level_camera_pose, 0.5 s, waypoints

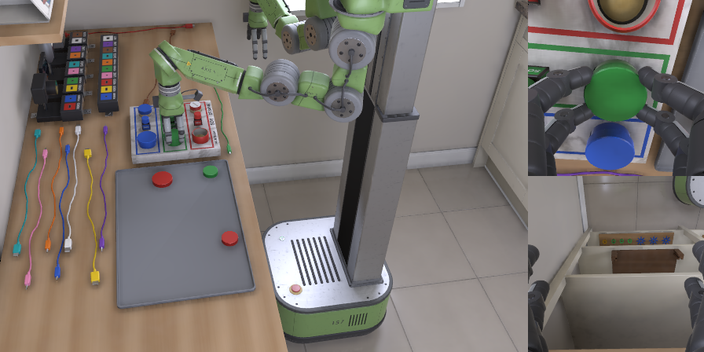R 5 1161 2058, 0 100 0, 17 0 -98, 126, tips 18 -74 147, 18 74 147, -18 74 147, -18 -74 147. L -234 1101 1427, 0 100 0, 24 0 -97, 36, tips 19 25 146, 18 -27 146, -18 -27 145, -18 27 146. Base. Camera 1157, 2 66 75, 100 -3 0
R501790764500600500517500402126t500500500i500500500m500500500r500500500 L442775607500600500524500403036t500500500i500500500m500500500r500500500 B500500500

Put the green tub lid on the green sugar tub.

L442776607500600500524500403044t500506500i500495500m500494501r500505500
